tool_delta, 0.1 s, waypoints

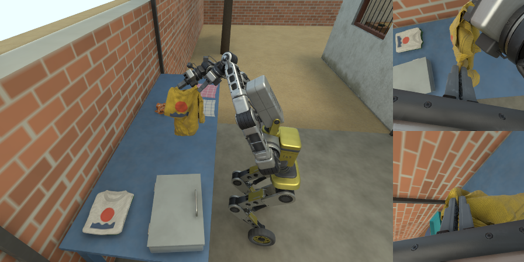R -118 540 1000, -84 48 -27, 20 73 66, 5. L 13 514 941, -65 76 4, 37 28 89, 2. Base. Camera 1013, -1 65 76, 100 1 0

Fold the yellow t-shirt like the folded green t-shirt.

R500500500500501500495 L500500500500500500501 B500500511
